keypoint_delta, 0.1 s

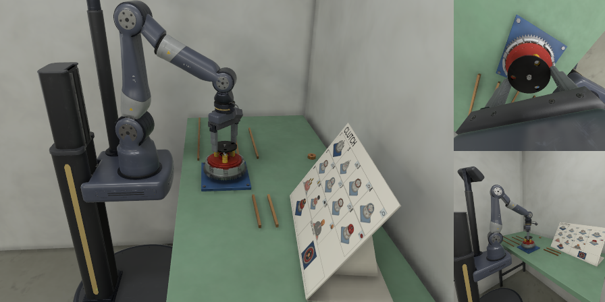R -11 522 1119, -1 100 0, -67 -1 -74, 86. Base. Camera 653, 0 44 90, 100 0 0

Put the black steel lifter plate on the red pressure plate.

R500504501489501488510501512 B500500500
